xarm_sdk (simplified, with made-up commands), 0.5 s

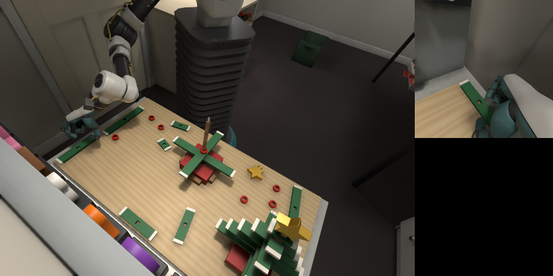R 356 -650 57, 32 -15 -94, -43 -90 0, 24, tips 16 20 107, 16 74 108, 6 43 74, -10 41 66, -21 39 59. Base. Camera 903 -495 637, -55 33 -77, 40 91 11
arm.set_servo_cartesian([355.8, -649.8, 57.1, 180.0, -20.8, -25.3])
arm.set_gripper_position(213)
arm.move_thumb(16.4, 19.5, 106.6)
arm.move_index(16.5, 73.9, 107.6)
arm.move_middle(5.7, 43.2, 74.3)
arm.move_ring(-9.9, 40.5, 65.8)
arm.move_little(-21.3, 39.0, 59.3)
base.move(0.0, 0.0, 0.0)

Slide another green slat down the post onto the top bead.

arm.set_servo_cartesian([355.5, -649.8, 57.3, 179.9, -20.7, -25.3])
arm.set_gripper_position(212)
arm.move_thumb(16.7, 19.0, 106.7)
arm.move_index(15.8, 74.4, 107.5)
arm.move_middle(5.7, 43.2, 74.4)
arm.move_ring(-9.9, 40.6, 65.5)
arm.move_little(-21.0, 39.1, 59.3)
base.move(96.7, 113.2, -12.3)
